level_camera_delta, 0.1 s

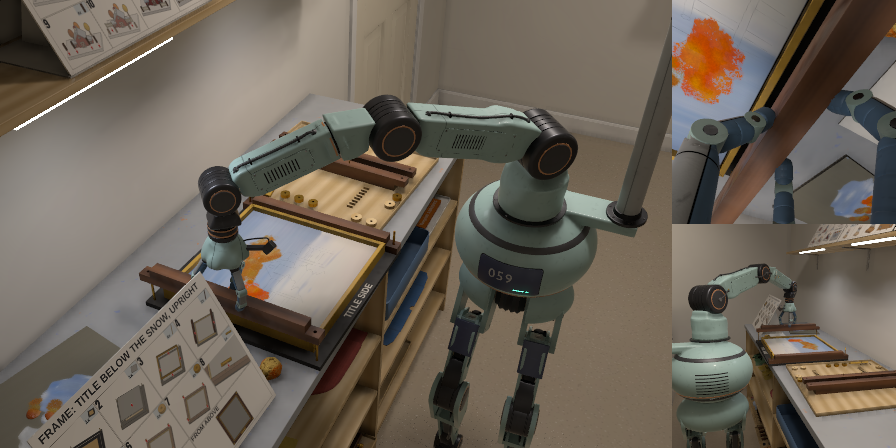R -213 995 1132, -1 100 0, -44 0 -90, 57, tips 0 -16 148, 41 23 147, -40 23 147. Base. Camera 1110, 1 59 81, 100 -1 0

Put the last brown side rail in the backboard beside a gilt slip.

R501501501500500499485t500520489i492485498m508485498 B500500500
